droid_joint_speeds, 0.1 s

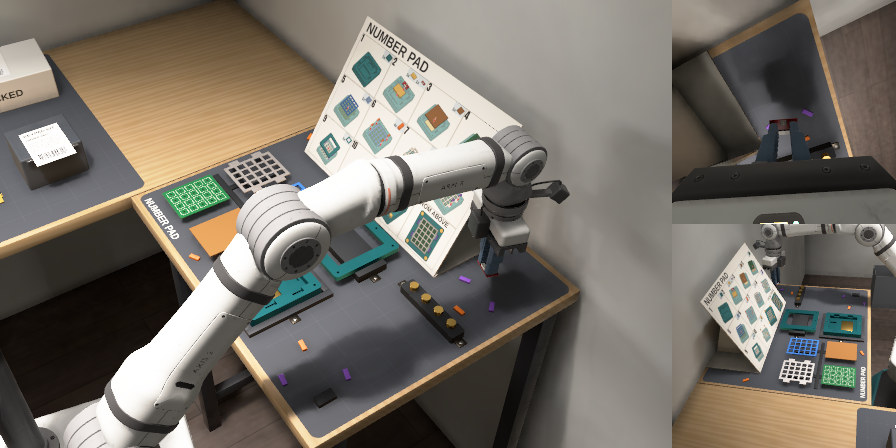R joints -7 38 61 1 82 13, 697 83 69, -3 2 -100, -12 -99 -2, 15. Torso joints 252. Camera 134 -634 985, 27 67 -69, 93 -38 0

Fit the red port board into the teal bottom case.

[-0.21, -0.61, 1.00, 0.11, -0.31, -0.04, 0.93, 0.000]
